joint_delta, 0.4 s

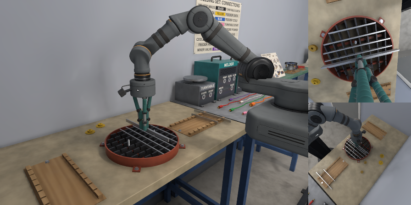R joints 1 -50 45 84 -17 62 92, 501 317 88, -1 -1 -100, -87 -50 1, 10. Torso joints 792. Base. Camera -124 810 440, 72 -63 -30, -66 -75 -1

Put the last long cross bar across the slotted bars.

R412558569388485545515490 B500500500
